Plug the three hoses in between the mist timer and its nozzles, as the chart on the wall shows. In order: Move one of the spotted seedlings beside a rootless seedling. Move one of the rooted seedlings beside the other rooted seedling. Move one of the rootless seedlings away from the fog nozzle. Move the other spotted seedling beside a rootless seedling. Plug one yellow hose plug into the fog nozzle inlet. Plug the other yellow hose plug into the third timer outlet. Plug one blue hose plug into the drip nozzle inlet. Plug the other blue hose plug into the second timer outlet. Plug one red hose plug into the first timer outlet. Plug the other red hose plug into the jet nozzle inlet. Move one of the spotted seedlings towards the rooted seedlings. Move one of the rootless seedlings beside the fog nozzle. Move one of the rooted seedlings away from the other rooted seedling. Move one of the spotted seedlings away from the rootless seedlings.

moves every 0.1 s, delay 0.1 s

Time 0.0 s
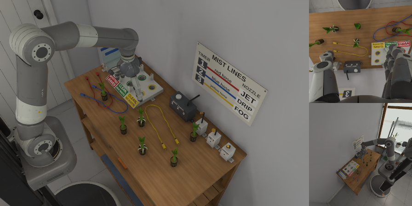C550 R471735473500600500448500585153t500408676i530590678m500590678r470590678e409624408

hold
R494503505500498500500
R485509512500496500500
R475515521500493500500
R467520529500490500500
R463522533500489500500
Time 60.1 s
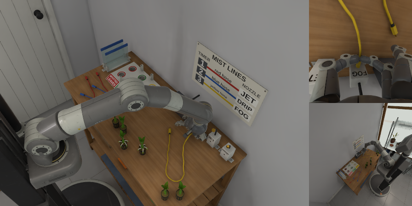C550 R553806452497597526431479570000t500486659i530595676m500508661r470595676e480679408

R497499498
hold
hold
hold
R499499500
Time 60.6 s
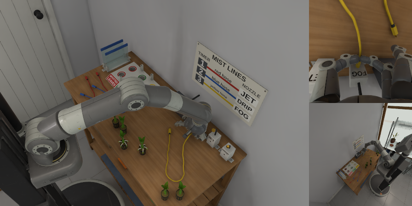C550 R553806452497597526431480569000t500486660i530595676m500508661r470595676e480678408

hold
R499499499
hold
R500499500
hold
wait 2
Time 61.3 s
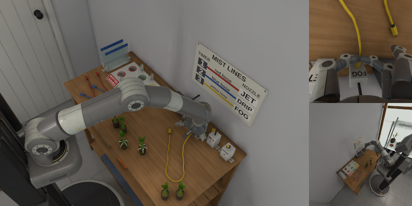C550 R553806452497597526431479569000t500486659i530595676m500508661r470595676e480679408

R500500500500500500500
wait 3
Rr500500501
Rt500511492i500507497m500484488r500506497
Rt500500496i500519490m500499495r500519489
Rt500492499i500522487m500512499r500522487
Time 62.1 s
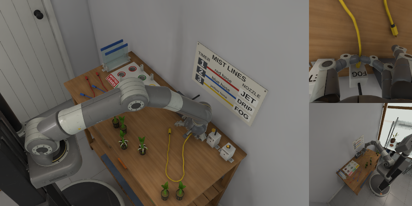C550 R553806452497597526431479569000t500486659i530599675m500508661r470598674e480679408

Rt500490500i500516489m500514500r500517489
Rt500490501i500510492m500513502r500513490
Rt500493500i500509492m500506501
Rt500498499
hold
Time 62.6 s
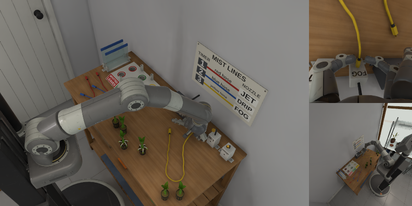C550 R553806452497597526431479569024t500475658i530623658m500522660r470624658e480679408

Rt500501500r500501499
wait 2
R499498500
R497489498
R493478497500498499500
R482476498497492499500
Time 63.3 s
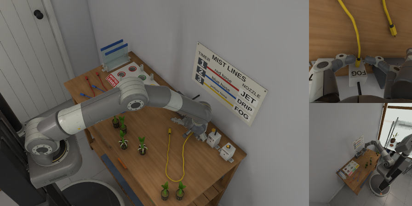C550 R552803451497597526430480569024t500476658i530625657m500522660r470624657e478674407

R471479502492485499500
R463480506488478498500
R460480507486474498500
R460479506488478497500
R461480506492483497500
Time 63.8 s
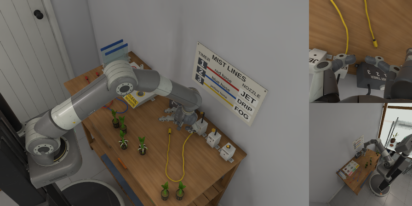C550 R534791452496600508410493542024t500476658i530625657m500522660r470624657e465658415

R467485504494488498500m500499500
R476491503496491498500
R486497502
hold
R500500500
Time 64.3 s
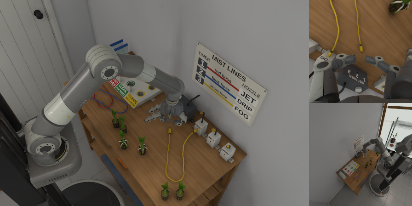C550 R521785454501600500404500527023t500476658i530625657m500522660r470625657e457649417

hold
hold
R500511500499499500500
R500524500e508513509
R500536500e513519510
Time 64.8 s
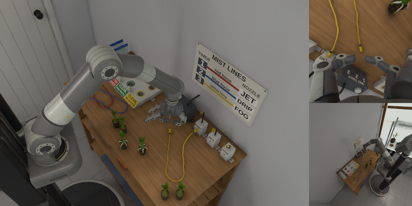C550 R521789454500600499403500526023t500476658i530625657m500521660r470625657e459653419

R501541500e516523509
R500542500e516525508
R500539500e514523507
R500530500501499499500e511518505
R499520500
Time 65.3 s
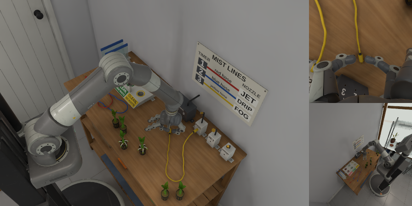C550 R521810454500600499403500526023t500476658i530625657m500521660r470625657e467665424

R499509500
R500502500500500500500
hold
hold
Rt500504500m500496500
Rt500505500m500495500
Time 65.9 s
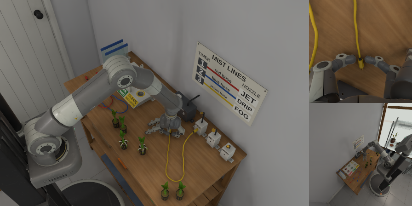C550 R521814454500600500403500525021t500476658i530625657m500521660r470625657e468667424

Rm500495500
Rt500504500m500495500
Rt500503500m500495500
Rt500503500m500495500
Rt500504500m500495500
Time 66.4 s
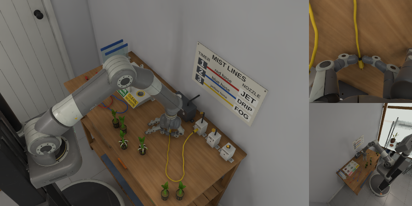C550 R521814454500600500403500525008t500482658i530625657m500513660r470625657e468667424

Rt500504500m500495500
Rt500504500m500495500
Rt500505500
Rt500502498i500498502m500495497r500498501
Rt500504496i500494505m500491493r500493506
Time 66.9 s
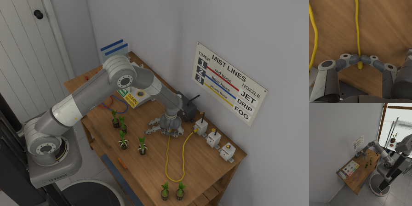C550 R521814454500600500403500525000t500486659i530624657m500509661r470624657e468667424

Rt500507494i500493506m500486490r500492506
Rt500507495i500492506m500487491r500492506
Rt500508496i500492506m500487492r500492506
Ri500492506r500492505
Ri500492505r500492505
